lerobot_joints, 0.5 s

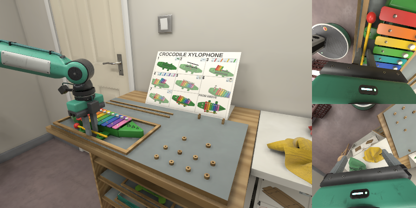R joints 102 37 -86 99 -79 99 -110, 577 -154 281, 0 0 -100, 10 100 0, 110. L joints 92 93 -112 129 77 -74 -35, 362 448 40, 0 0 -100, 95 30 0, 17. Torso joints 639. Base. Camera 197 -109 336, 60 72 -36, 76 -65 -4
{"right_j1.pos": 101.8, "right_j2.pos": 36.7, "right_j3.pos": -86.0, "right_j4.pos": 99.4, "right_j5.pos": -78.8, "right_j6.pos": 99.2, "right_j7.pos": -110.4, "right_grip.pos": 100, "left_j1.pos": 91.7, "left_j2.pos": 93.3, "left_j3.pos": -111.7, "left_j4.pos": 129.4, "left_j5.pos": 76.9, "left_j6.pos": -74.4, "left_j7.pos": -34.8, "left_grip.pos": 15, "t1.pos": 639.0, "forward.pos": 0.0, "left.pos": 0.0, "turn_left.pos": 0.0}

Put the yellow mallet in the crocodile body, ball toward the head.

{"right_j1.pos": 101.8, "right_j2.pos": 36.8, "right_j3.pos": -86.0, "right_j4.pos": 99.4, "right_j5.pos": -78.8, "right_j6.pos": 99.2, "right_j7.pos": -110.4, "right_grip.pos": 100, "left_j1.pos": 92.2, "left_j2.pos": 93.7, "left_j3.pos": -110.7, "left_j4.pos": 129.8, "left_j5.pos": 77.7, "left_j6.pos": -75.6, "left_j7.pos": -35.0, "left_grip.pos": 12, "t1.pos": 639.0, "forward.pos": 0.0, "left.pos": 0.0, "turn_left.pos": 0.0}
